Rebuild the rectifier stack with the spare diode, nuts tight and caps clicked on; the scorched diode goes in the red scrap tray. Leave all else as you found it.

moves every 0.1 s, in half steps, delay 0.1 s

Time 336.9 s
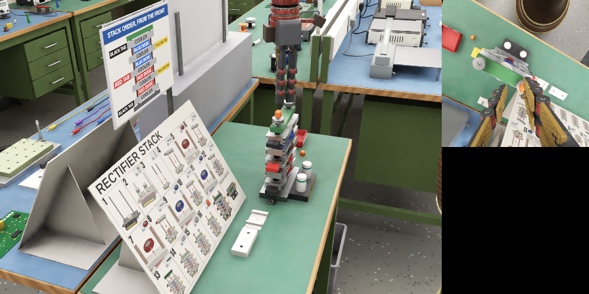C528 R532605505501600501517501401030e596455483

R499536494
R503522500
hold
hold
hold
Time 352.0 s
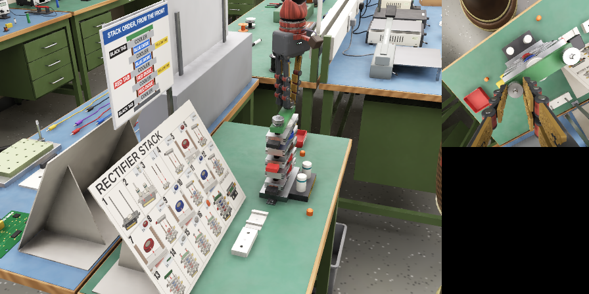C528 R541615529500600500429501430027e597461498

R502494497500388500500
R502494497500388500500
R502494497498388499500
R502494497498388499500
R502494497500388500500
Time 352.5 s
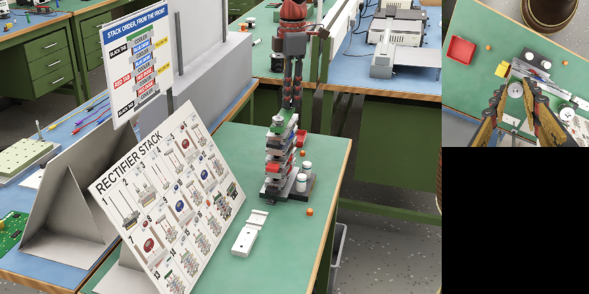C528 R541615530501600500534500406027e597461498

R502494497498388499500
R502494497498388499500
R502494497498386499500
R502494497498386499500
R502494497498388499500
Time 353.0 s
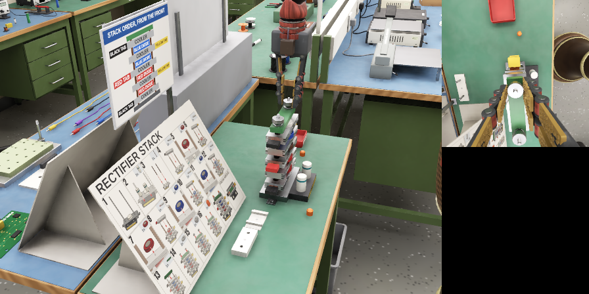C528 R541615530500600500598500482027e597461498

R502494497498388499510
R502494497500388500507
R502494497500396500500
R502494497500434500500
R502494497500474500500
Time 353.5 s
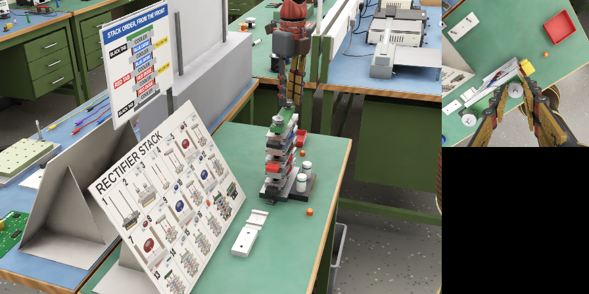C528 R541615529500600500570500572029e597461498

hold
hold
hold
hold
hold
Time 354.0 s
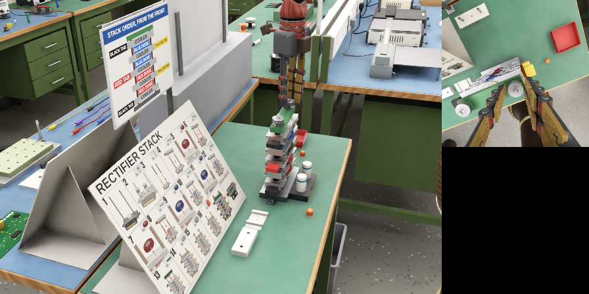C528 R541614529500600500566500575035e597461498

R502496497500544500500
R502496497500588500500
R502498497500604500500
R501498498500604500500
R501496498500606500500
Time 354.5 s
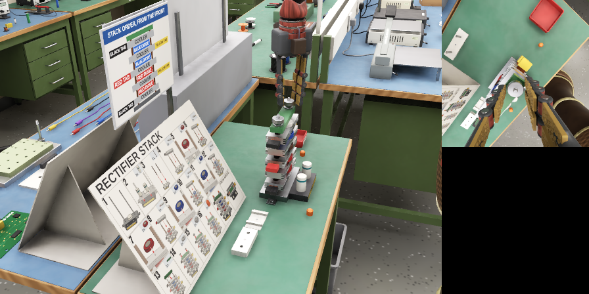C528 R541615529500600500599500515035e597461498

R501496498500606500500
R504496498501604498500
R504496498501604498500
R502496497502606501500
R501496498502606501500
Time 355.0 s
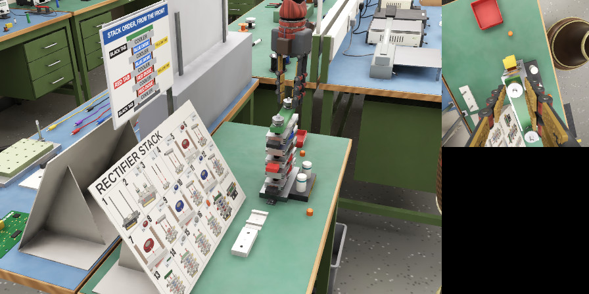C528 R541615529501600500568500426035e598461498

R501496498500604500500
R501496498500604500500
R502496497500606500500
R502496497500606500500
R502496497500604500500
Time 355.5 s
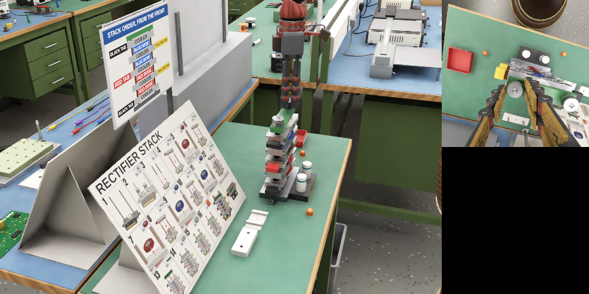C528 R541614529501600500477500403035e598461498

R503496500500604500500
R503496500500604500500
R501496498500606500500
R502498497500606500500
R502498497501604498500
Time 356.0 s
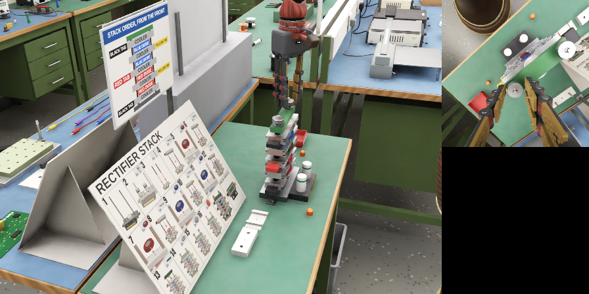C528 R541615529501600500407500464035e598461498

R502496497501604498500
R502496497502604501500
R502496497502606501500
R504496498500606500500
R501496498500604500500
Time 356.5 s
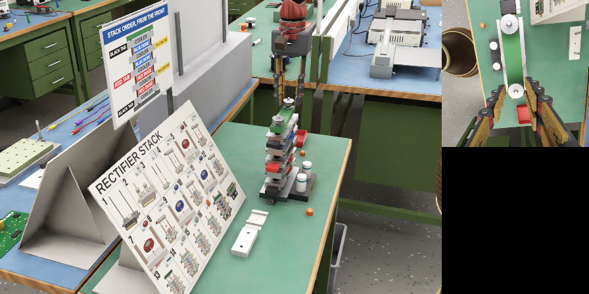C528 R541614529501600500418501557035e598461498

R501496498500604500500
R502496497502606501500
R502496497502606501465
R502496497500604500500
R501496498500598500500
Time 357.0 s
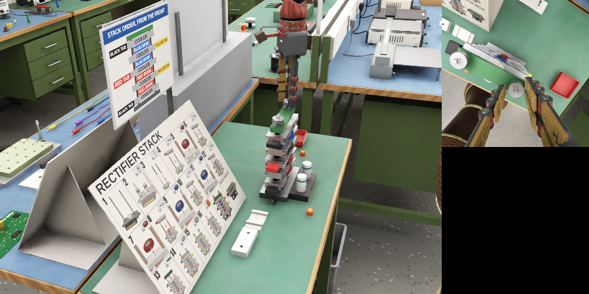C528 R541614529500600500501500600034e598461498

R503498500500562500500
R504498498500514500500
R504498495500456500500
R504498495500412500500
R504498495500392500500
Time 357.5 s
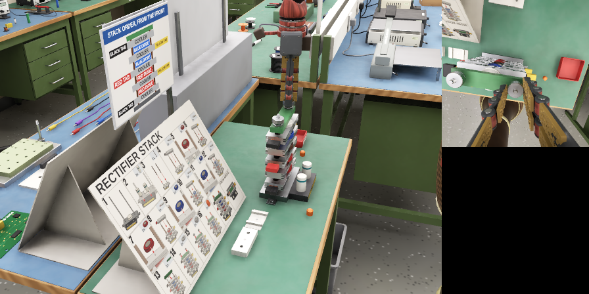C528 R541614529500600500496500600028e598461498

R502498497500386500500
R502498497500386500500
R502498497500388500500
R502498497500388500500
R502498497500388500500
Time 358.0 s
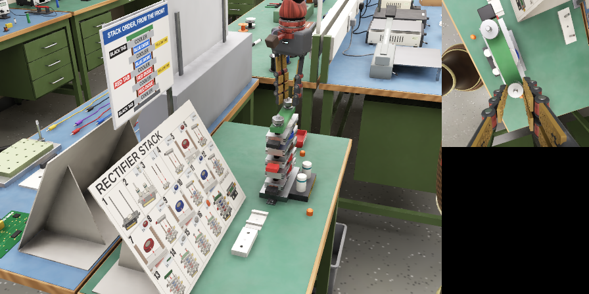C528 R541614529501600500412501547028e598461498

R502498497500388500500
R502498497500388500500
R502498497500386500500
R502498497498386499500
R502498497498388499500
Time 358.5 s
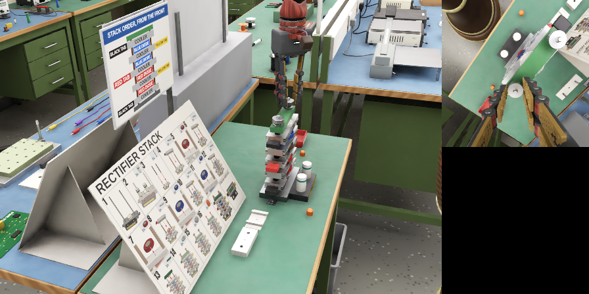C528 R541614529501600500415501447028e598461498

R502498497500388500500
R502498497500388500500
R502498497498388499500
R502496497498388499500
R501496496498388499500
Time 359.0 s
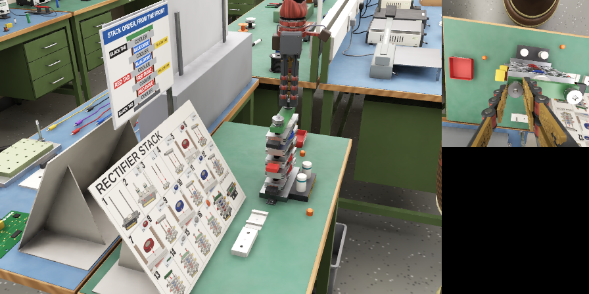C528 R541614530501600500502500400028e598461498

R501496496500386500500
R501496496497386500500
R501496496497388500500
R502496497498388499500
R501496496500388500500
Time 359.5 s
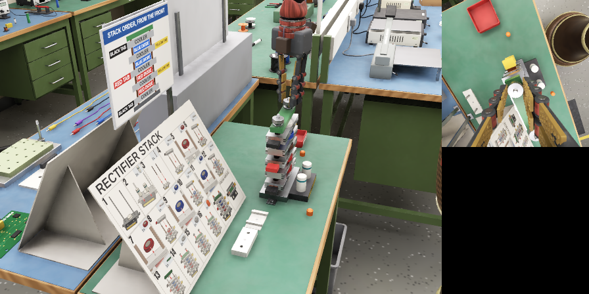C528 R541614530500600500582500443028e598461498

R504496495500388500500
R504496495498388499500
R504496495498388499510
R504496495498388499507
R504496495498394499500
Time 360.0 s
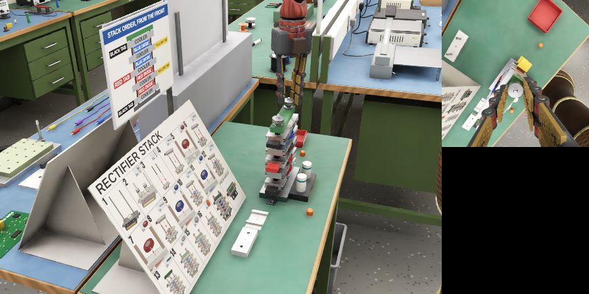C528 R541614529500600500586500551029e598461498

R502496497500432500500
hold
hold
hold
hold
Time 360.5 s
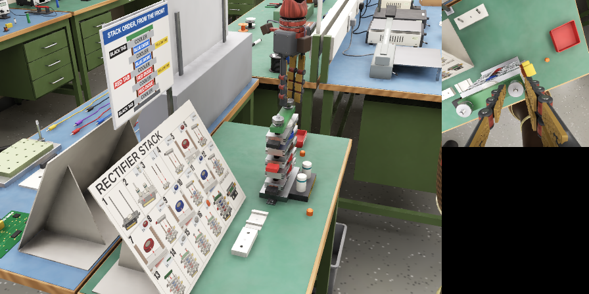C528 R541614529500600500567500574035e598461498

R502496497500500500500
hold
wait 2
R501498498500546500500
R501498498500592500500
R502496497500612500500
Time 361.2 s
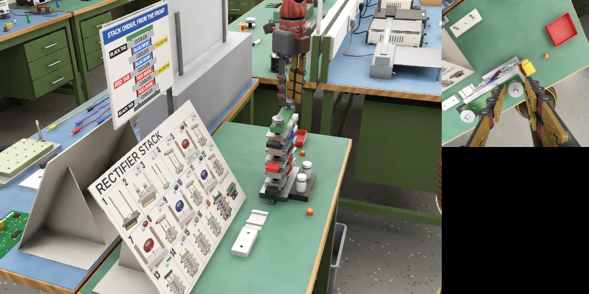C528 R541614529501600500582500557035e598461498

R502496497500612500500
R504496498500612500500
R503498500501612498500
R501496498503612500500
R501496498502612501500
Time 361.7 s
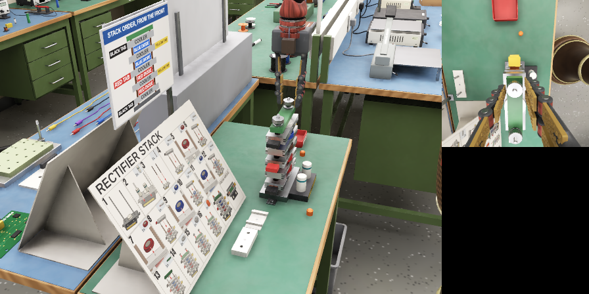C528 R541614529501600500586499449035e598461498

R502496497500612500500
R502498497500612500500
R501498498500612500500
R501496498500612500500
R503496500500612500500
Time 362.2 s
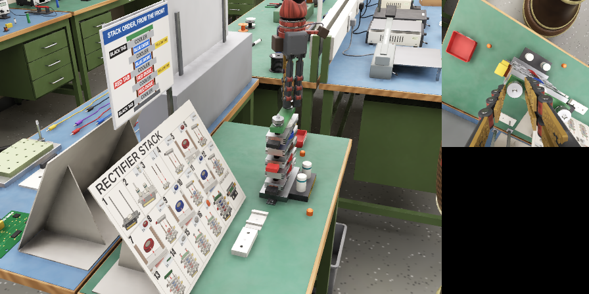C528 R541614529501600500500500400035e598461498

R502496497500612500500
R502496497500612500500
R502496497501612498500
R501496498501612498500
R501498498502612501500
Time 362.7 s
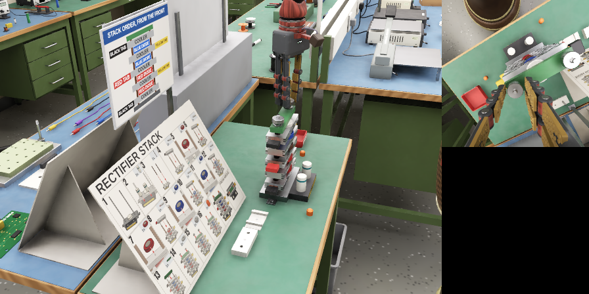C528 R541614529501600500414501450035e598462498

R504498498502612501500
R504496498500612500500
R502496497500612500500
R501496498500612500500
R502498497502612501500
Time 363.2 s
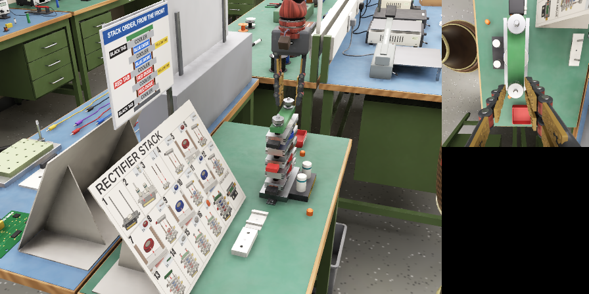C528 R541614529501600500413501549035e598462498

R502496497502612501500
R502496497500612500500
R501496498500612500465
R501498498500612500500
R502498497500606500500
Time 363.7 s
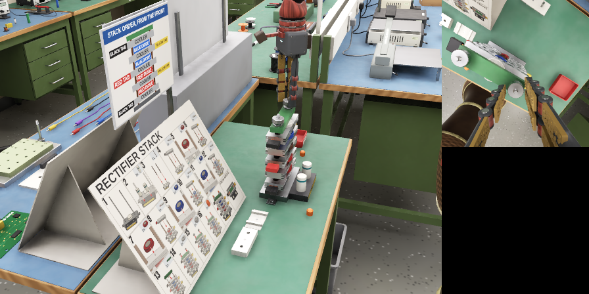C528 R541614529501600500498500600035e598462498

R504496498500566500500
R504496498502516501500
R502496497502458501500
R502496497500412500500
R502496497501390498500
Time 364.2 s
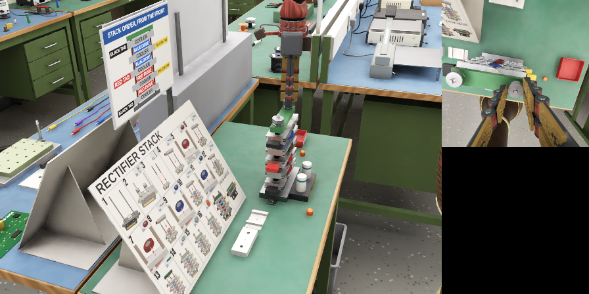C528 R541615529500600500495500600028e598462498

R502496497500388500500
R502496497500388500500
R502496497500388500500
R502496497500388500500
R502496497500388500500
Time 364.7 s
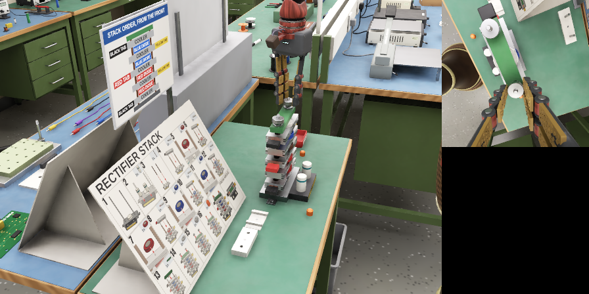C528 R541614529500600501411500546027e598461498

R502496497498386499500
R502496497498386499500
R502496497498388499500
R501496496498388499500
R501496496498388499500
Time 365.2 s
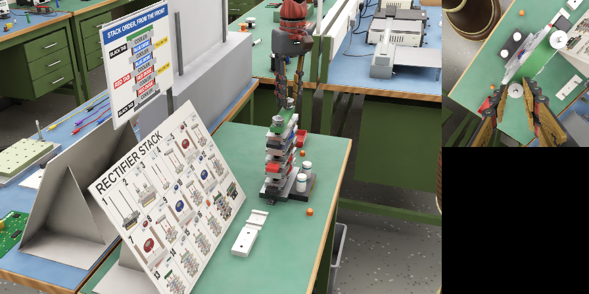C528 R541614530500600500415501447027e598462498

R501496496500388500500
R501496496500388500500
R501496496498388499500
R502496497498388499500
R504496495500388500500
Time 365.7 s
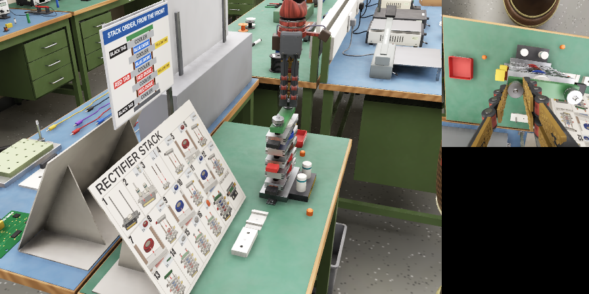C528 R541614530501600500493500400027e598462498

R504496495500388500500
R504496495498386499500
R504496495498386499500
R504496495500388500500
R504496495500388500500
